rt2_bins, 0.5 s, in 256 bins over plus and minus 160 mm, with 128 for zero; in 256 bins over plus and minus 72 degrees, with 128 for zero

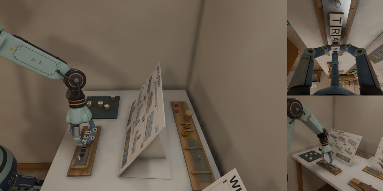R 395 -55 62, -1 -35 -94, 80 -56 20, 18, tips 0 -19 147, 18 11 147, -10 5 143. Base. Camera 547 -558 618, 14 81 -58, 99 -17 1

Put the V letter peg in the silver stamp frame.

0 128 128 121 128 128 128 249 128 128 128 128 128 128 128 128 128 128 128 128
